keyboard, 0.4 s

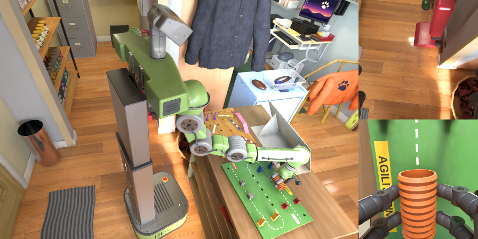R 619 1031 587, 0 100 0, -94 0 -35, 38, tips 18 -27 146, 18 27 146, -18 27 146, -18 -27 146. L -288 779 1415, -16 87 47, 95 0 32, 126, tips 18 74 147, 18 -74 147, -18 -74 147, -18 74 147. Base. Camera 1093, 4 70 71, 100 -6 0

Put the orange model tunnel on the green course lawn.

R> f9 x15
